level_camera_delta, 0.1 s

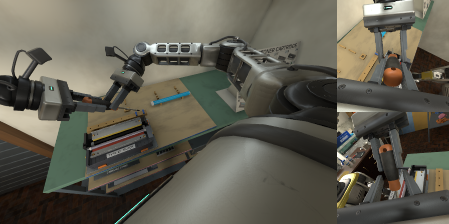R -191 270 253, -50 42 -75, -75 22 62, 46. L -212 253 233, 57 70 44, 61 0 -79, 33. Base. Head -38 51. Camera 499, 0 78 63, 100 0 0

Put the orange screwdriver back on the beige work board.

R501500501500500500500 L500500500500500500468 B500500500
